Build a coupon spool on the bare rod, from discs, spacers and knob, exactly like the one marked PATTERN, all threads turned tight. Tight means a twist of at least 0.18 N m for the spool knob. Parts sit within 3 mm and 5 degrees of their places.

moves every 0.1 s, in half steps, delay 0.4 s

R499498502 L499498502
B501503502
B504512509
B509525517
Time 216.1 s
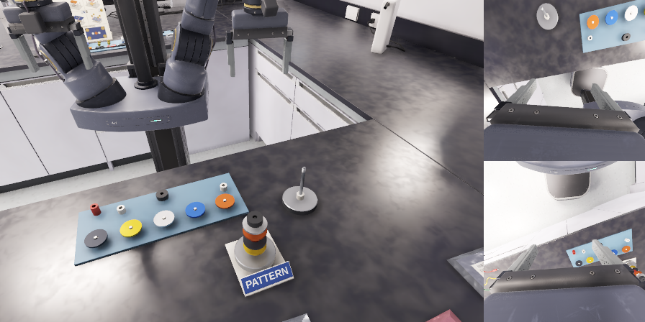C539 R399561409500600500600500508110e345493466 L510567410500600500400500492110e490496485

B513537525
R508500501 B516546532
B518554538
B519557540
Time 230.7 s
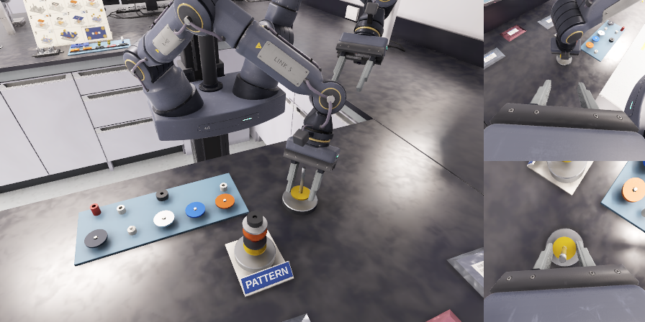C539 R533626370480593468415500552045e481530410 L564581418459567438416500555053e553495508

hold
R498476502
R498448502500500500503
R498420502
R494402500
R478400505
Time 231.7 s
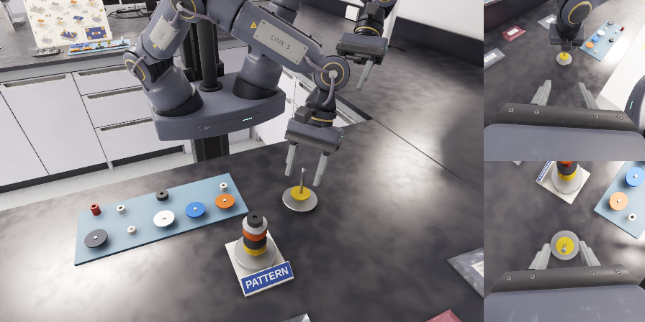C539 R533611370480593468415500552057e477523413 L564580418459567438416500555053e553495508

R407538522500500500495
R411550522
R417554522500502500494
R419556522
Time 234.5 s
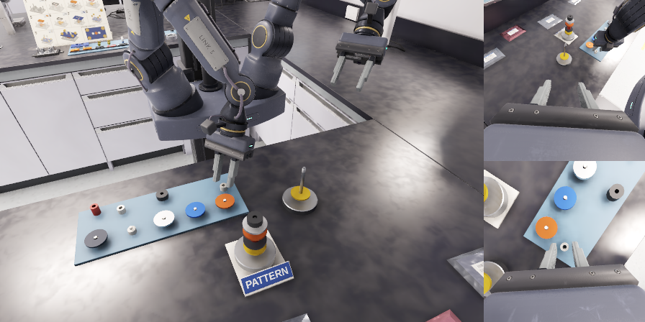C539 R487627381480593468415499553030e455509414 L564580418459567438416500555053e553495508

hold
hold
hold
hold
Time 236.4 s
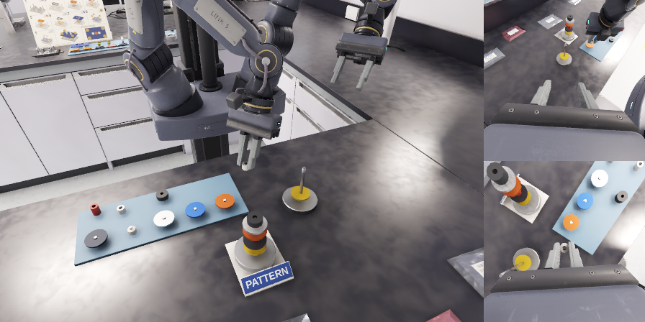C539 R504607377480593469415499553017e455507416 L564580418459567438416500555053e553495508

R559510487
R540510490
R518506495
hold
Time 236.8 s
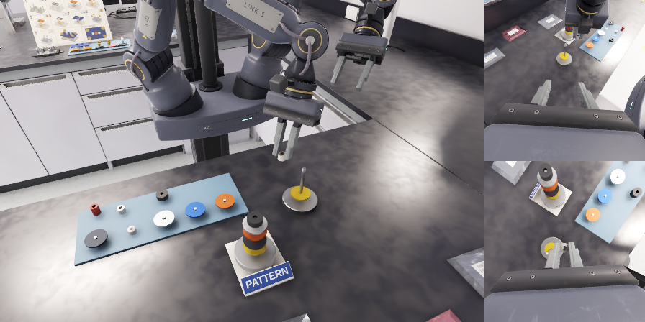C539 R523599373480593469415499553017e467514415 L564580418459567438416500555053e553495508

R498498500
hold
hold
R496504502
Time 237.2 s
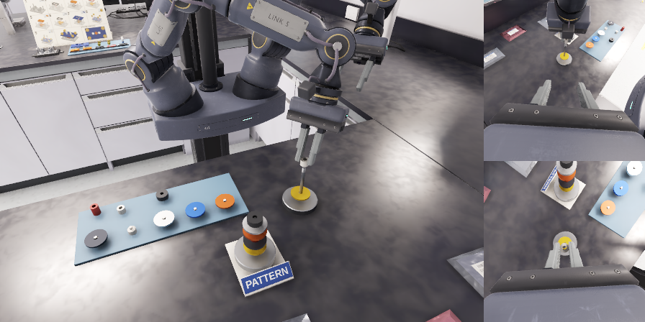C539 R533601370480593469415499553017e475520414 L564581418459567438416500555053e553495508

R496508502
R498510500
R498510500
R498510500
R496508502
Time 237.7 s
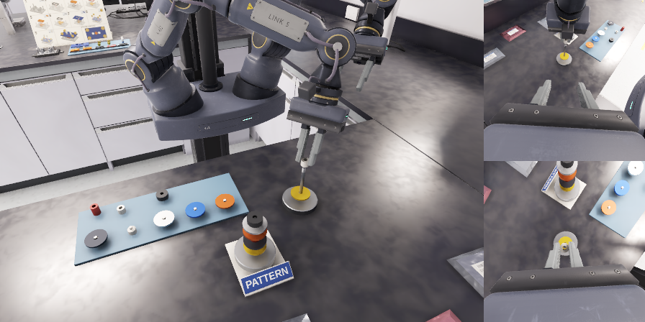C539 R533602370480593469415500553017e475520414 L564580418459567438416500555053e553495508

hold
hold
R498498500
hold
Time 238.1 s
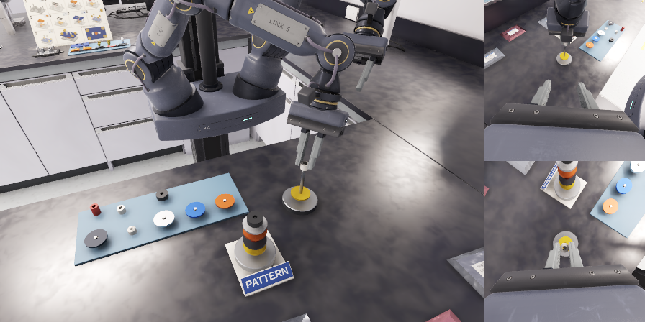C539 R533604370480593469415500553017e476521414 L564580418459567438416500555053e553495508

R498508500
R498528502
R498550502
R496570502
R496586500
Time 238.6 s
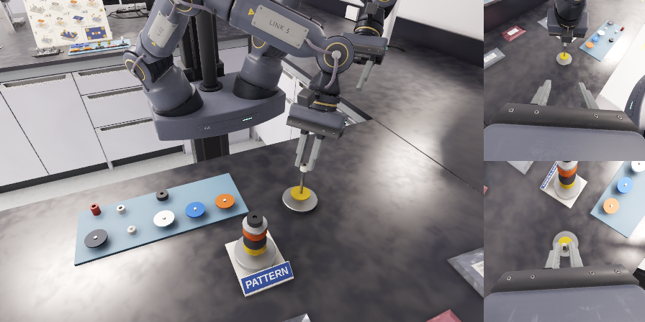C539 R533605370480593469415500553017e476521414 L564580418459567438416500555053e553495508

R498558498
R498532502500500498510
R496514502
hold
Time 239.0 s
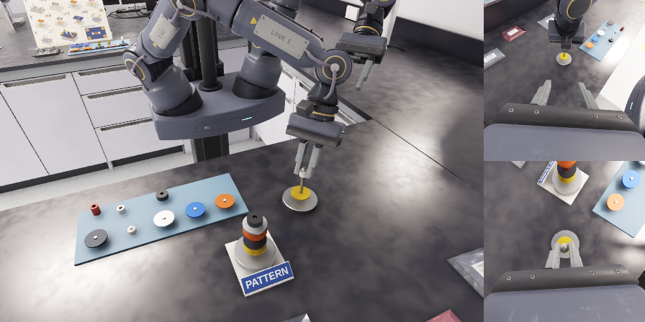C539 R533614371480593468415500552016e479525413 L564581418459567438416500555053e553495508

hold
hold
hold
hold
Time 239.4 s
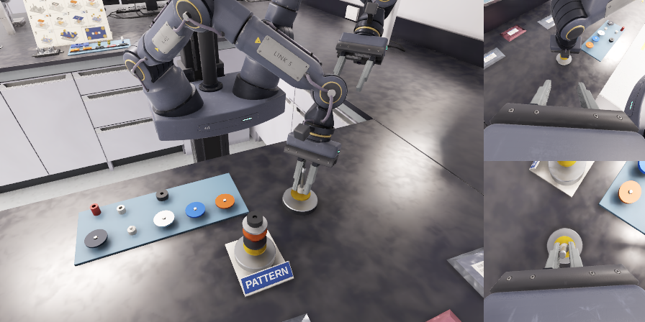C539 R533623370480593469415500553016e481529411 L564580418459567438416500555053e553495508

hold
R498476500
R498452500500500500504
R498424502
R492410500500500500507
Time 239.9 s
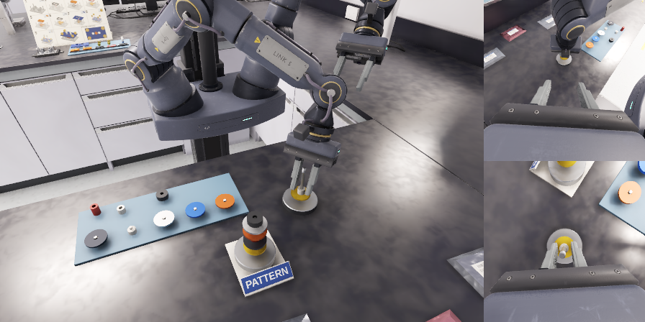C539 R533623370481593469415500553026e481529411 L564580418459567438416500555053e553495508

R468412494
R437432485500502500503
R403464477500504500500
R381488472500506502504
